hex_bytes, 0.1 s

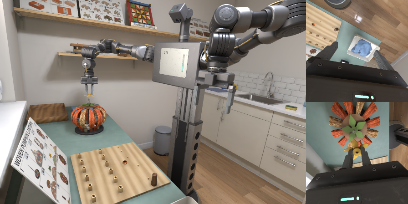R -441 293 1238, 0 100 1, 90 0 44, 23. L 218 156 596, 0 100 0, 70 0 -71, 110. Base. Camera 598, 2 25 97, 100 -7 0

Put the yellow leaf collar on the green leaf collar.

8C280284580A7FD80EFFF800800800800800800000800800800
